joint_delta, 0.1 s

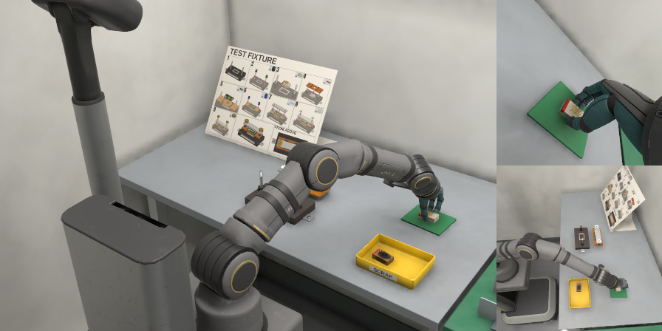R joints 9 57 -14 62 37 26 -35, 679 -146 22, 4 0 -100, 99 -10 4, 21, tips 13 22 104, 21 55 105, 5 56 105. Torso joints 463. Base. Camera -611 -636 952, 66 56 -50, 62 -78 -5

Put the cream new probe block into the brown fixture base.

R500500500500500500500485t502519494i498489497m500492497
